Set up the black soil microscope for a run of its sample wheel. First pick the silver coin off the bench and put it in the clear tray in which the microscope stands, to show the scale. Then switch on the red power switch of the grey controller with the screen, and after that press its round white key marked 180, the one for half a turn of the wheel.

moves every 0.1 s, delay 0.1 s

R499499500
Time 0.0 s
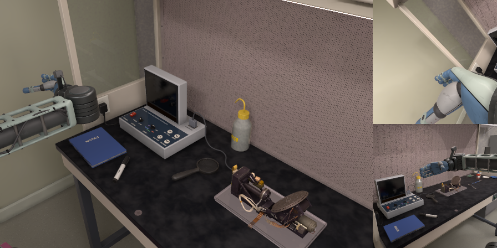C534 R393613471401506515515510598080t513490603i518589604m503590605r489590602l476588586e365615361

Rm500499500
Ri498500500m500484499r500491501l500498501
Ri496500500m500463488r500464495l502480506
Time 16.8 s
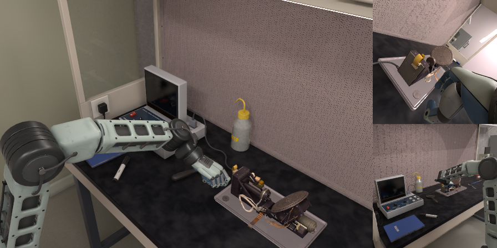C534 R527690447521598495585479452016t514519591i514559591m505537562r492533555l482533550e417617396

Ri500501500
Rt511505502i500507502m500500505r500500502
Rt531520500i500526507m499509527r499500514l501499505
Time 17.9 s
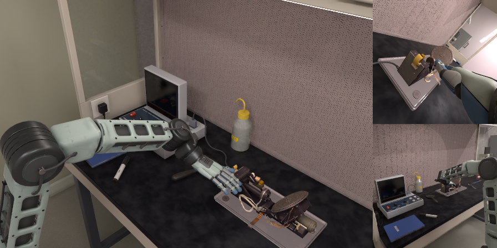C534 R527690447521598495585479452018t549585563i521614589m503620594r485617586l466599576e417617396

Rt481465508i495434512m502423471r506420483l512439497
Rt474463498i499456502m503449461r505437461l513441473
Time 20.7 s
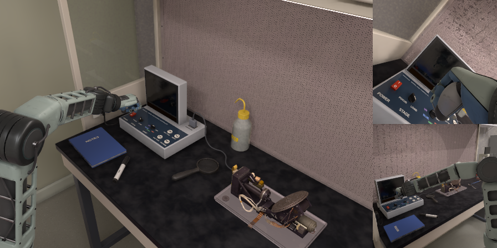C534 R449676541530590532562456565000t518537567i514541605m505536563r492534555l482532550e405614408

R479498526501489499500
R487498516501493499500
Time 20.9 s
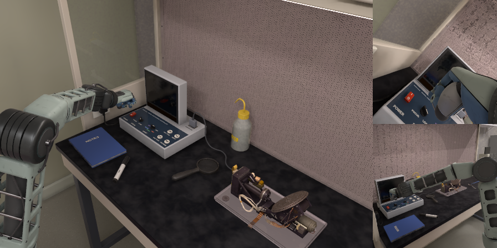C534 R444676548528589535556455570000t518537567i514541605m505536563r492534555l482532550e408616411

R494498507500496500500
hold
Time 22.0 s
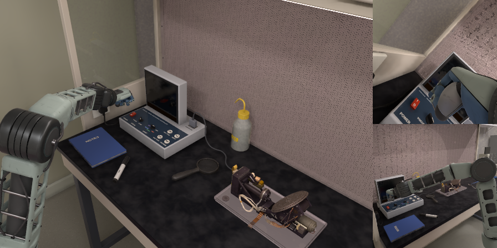C534 R443676550527589536553455572000t518537567i514541605m505536563r492534555l482532550e410616412

R501503503
R504508506e514505507
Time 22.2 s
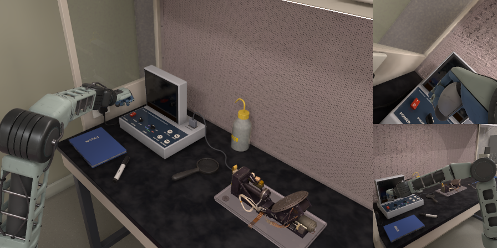C534 R443677550527589536553455572000t518537567i514541605m505536563r492534555l482532550e410617413

R507514509e520508511
R509518511
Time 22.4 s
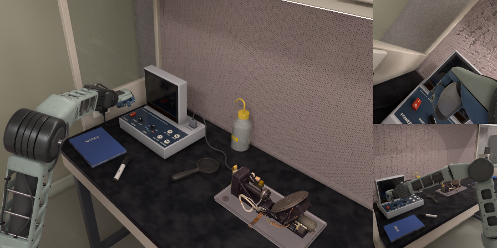C534 R445680552527589536553455572000t518537567i514541605m505536563r492534555l482532550e415618415

R508520510
R505520507
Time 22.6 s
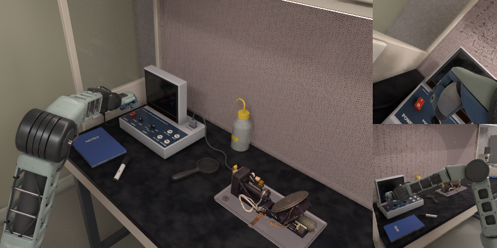C534 R447684554527589536553455572000t518537567i514541605m505536563r492534555l482532550e417620417

R502515503
R500510500
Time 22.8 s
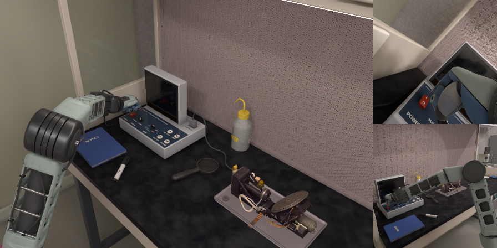C534 R448689556527589536553455572000t518537567i514541605m505536563r492534555l482532550e421622420

R499505499
R500504499
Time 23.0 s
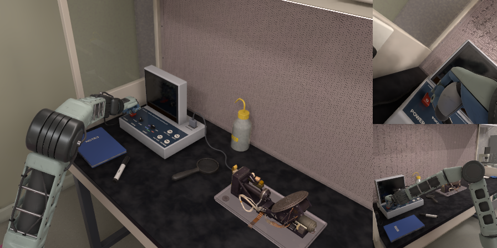C534 R447690556527589536553455572000t518537567i514542605m505536563r492534555l482532550e421622421

Ri500498499
R500501499i501497499
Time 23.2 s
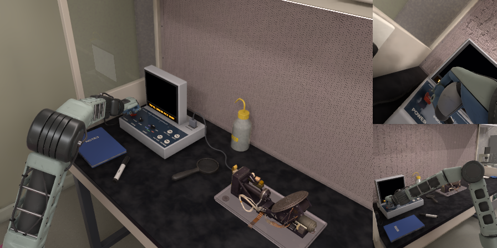C534 R448690556527589536553455572000t518537567i514543605m505536563r492534555l482532550e422622421

hold
Ri501494498
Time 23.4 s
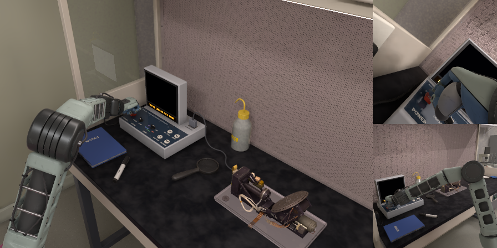C534 R448690556527589536553455572000t518537567i514543605m505536563r492534555l482532550e422622421

R499500499
R499495499
R500488499i500496499
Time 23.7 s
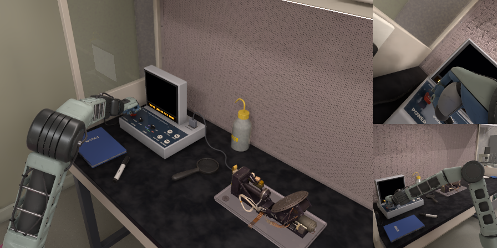C534 R448690556527589536553455572000t518537567i514542605m505536563r492534555l482532550e422622421

R502476497i501496499
R506469493500501500500i500501500
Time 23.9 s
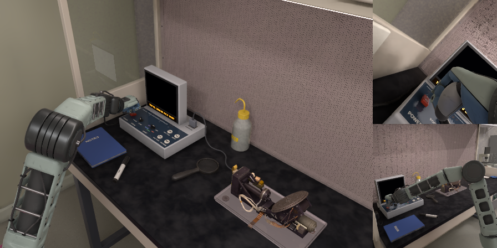C534 R448685555527589536553455572000t518537567i515538604m505536563r492534555l482532550e420621419

R515476484500506500500i500502501
R526489475500511500500e492494486
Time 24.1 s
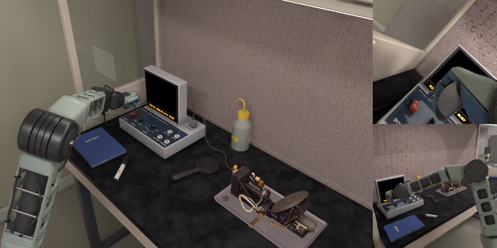C534 R450680554527589536555455571000t518537567i515538604m505536563r492534555l482532550e418620417

R533497469499513501500
R536501466499514502500
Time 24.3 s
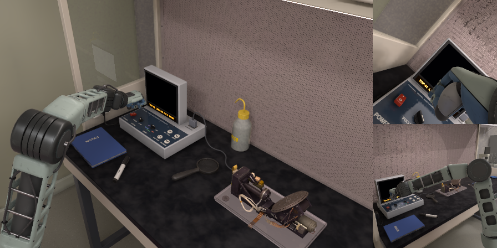C534 R457679548530590533561456566000t518537567i515541605m505536563r492534555l482532550e416619414

R536502466499514501500
R536502467499513501500
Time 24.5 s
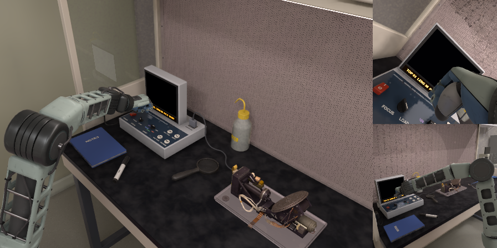C534 R467680538532590528570457557000t518537567i515541605m505536563r492534555l482532550e413617411

R533502469499512501500
R527502474499511501500e502500494
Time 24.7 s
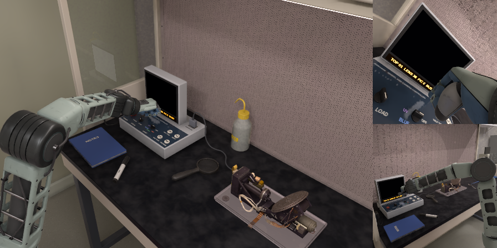C534 R475681531534591524575458551000t518537567i515541605m505536563r492534555l482532550e412616409

R518501482499508500500
R512500488499505500500
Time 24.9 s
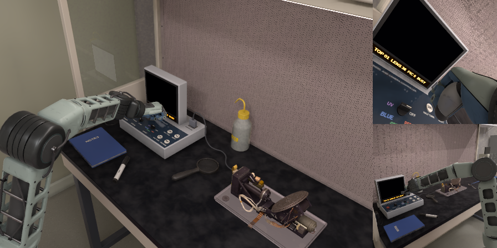C534 R480682527535591521579459546000t518537567i515541605m505536563r492534555l482532550e413616408

R504499495
hold
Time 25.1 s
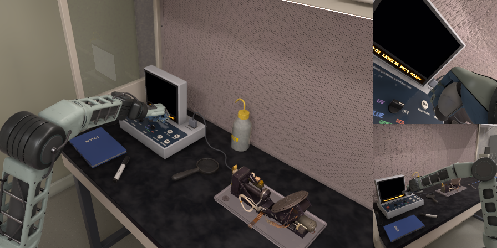C534 R481682526535591520580459545000t518537567i515541605m505536563r492534555l482532550e413616408

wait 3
R498498500
hold
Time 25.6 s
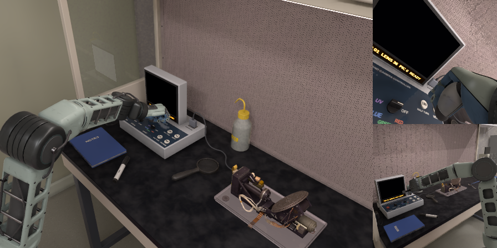C534 R481682526535591520580459545000t518537567i515541605m505536563r492534555l482532550e413616408

hold
hold
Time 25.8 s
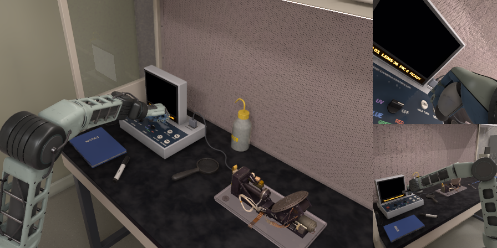C534 R481681526535591520580459545000t518537567i515541605m505536563r492534555l482532550e413616408

R502501499
R505504498
R509509497
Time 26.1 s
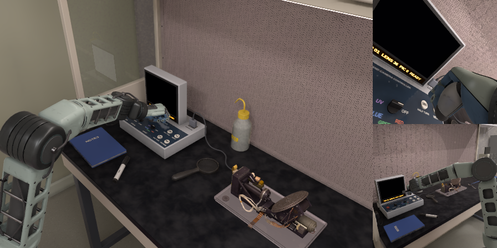C534 R482682526535591520579459545000t518537567i515541605m505536563r492534555l482532550e414617408

R511512497
R509515497
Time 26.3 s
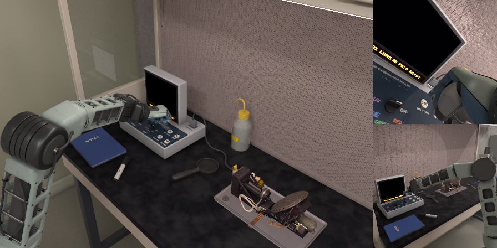C534 R484685525535591520580459545000t518537567i515541605m505536563r492534555l482532550e416618409

R505515498
R502512499
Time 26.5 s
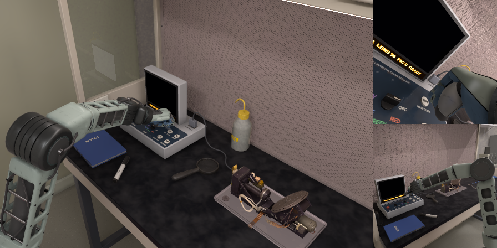C534 R486688525535591520579459545000t518537567i515541605m505536563r492534555l482532550e418618409

R501507499
R500503499
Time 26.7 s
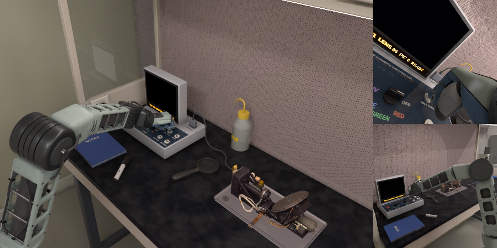C534 R486691525535591520579459545000t518537567i515541605m505536563r492534555l482532550e418618410

R499502499
hold
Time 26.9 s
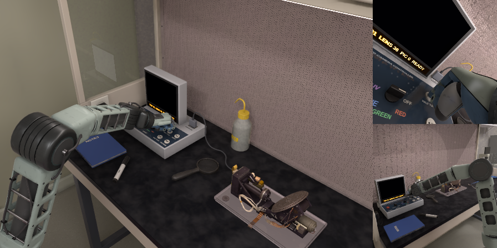C534 R487691525535591520579459545000t518537567i515541605m505536563r492534555l482532550e419619410

hold
hold
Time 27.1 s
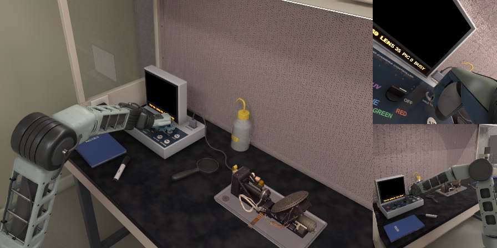C534 R486692525535591520579459545000t518537567i515541605m505536563r492534555l482532550e419619410

Ri499499500
hold
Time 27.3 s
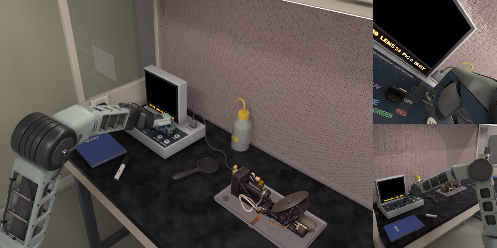C534 R486692525535591520579459545000t518537567i515541605m505536563r492534555l482532550e419619410

R500499499
R500495499
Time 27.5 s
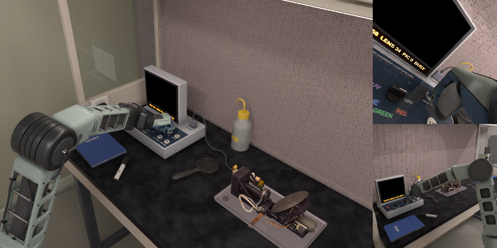C534 R486692525535591520579459545000t518537567i514540605m505536563r492534555l482532550e419619410

R499489499
R498479499
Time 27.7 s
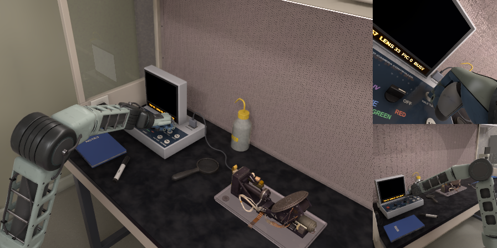C534 R487691525535591520579459545000t518537567i515540604m505536563r492534555l482532550e418619410

R494471496i500501500
R486468491
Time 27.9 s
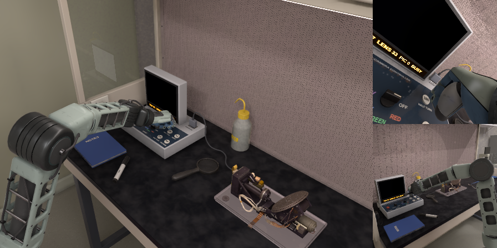C534 R486687525535591520580459545000t518537567i515539604m505536563r492534555l482532550e417618409

R480469489e471490487
R479475488
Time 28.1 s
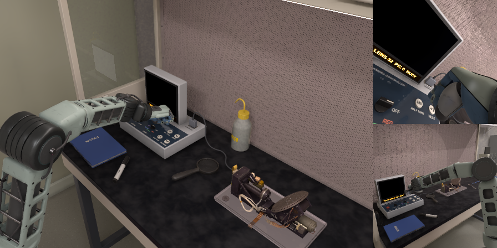C534 R484680523535591520580459545000t518537567i515538604m505536563r492534555l482532550e411616407

R481483488i500501501
R486489492
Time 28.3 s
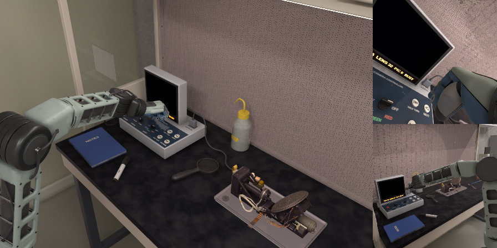C534 R480675520535591520579459545000t518537567i515538604m505536563r492534555l482532550e404614404

R492493495
Ri500501500
